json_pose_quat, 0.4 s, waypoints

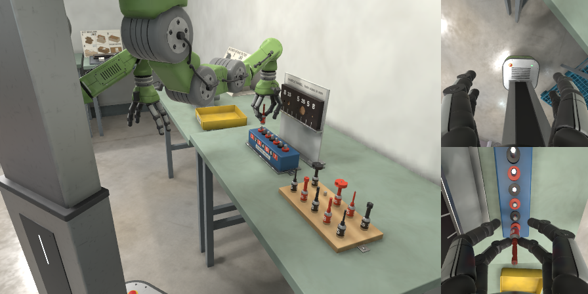R 663 -214 149, -1 -1 -100, -78 62 0, 45, tips 18 -31 147, 18 30 147, -18 13 143, -18 -12 143. L 307 84 167, 0 0 -100, 0 -100 0, 126, tips 18 74 147, 18 -74 147, -18 -74 147, -18 74 147. Base. Camera -438 -663 588, 77 46 -44, 52 -86 0
{"right": {"position": [0.663, -0.214, 0.149], "rotation": [0.005, 0.434, -0.901, 0.001], "gripper": 0.045, "thumb": [0.018, -0.031, 0.147], "index": [0.018, 0.030, 0.147], "middle": [-0.018, 0.013, 0.143], "ring": [-0.018, -0.012, 0.143]}, "left": {"position": [0.307, 0.084, 0.167], "rotation": [0.001, -1.000, 0.000, 0.001], "gripper": 0.126, "thumb": [0.018, 0.074, 0.147], "index": [0.018, -0.074, 0.147], "middle": [-0.018, -0.074, 0.147], "ring": [-0.018, 0.074, 0.147]}, "base": [0.000, 0.000, 0.000]}

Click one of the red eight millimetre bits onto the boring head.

{"right": {"position": [0.668, -0.209, 0.145], "rotation": [0.000, 0.434, -0.901, 0.001], "middle": [-0.018, -0.001, 0.136], "ring": [-0.018, 0.001, 0.136]}, "base": [0.000, 0.000, -0.001]}
